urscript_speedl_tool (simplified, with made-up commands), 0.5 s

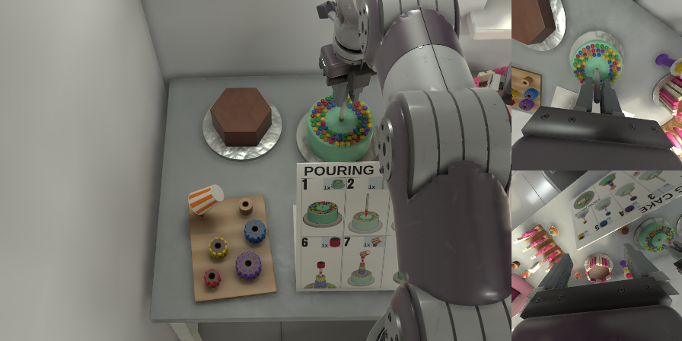R 342 697 445, 0 100 0, -95 0 32, 94. L 131 851 620, 0 100 0, 96 0 27, 18. Base. Camera 1004, -3 87 48, 100 3 0

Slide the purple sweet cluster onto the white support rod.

right: speedl(in_tool([0.001, 0.000, 0.000, 0.00, 0.00, 0.00]), a=5)
right: rq_move(0)
left: speedl(in_tool([-0.001, 0.001, -0.053, 0.00, -0.01, 0.00]), a=5)
left: rq_move(108)
set_base([0.000, 0.000, 0.000])
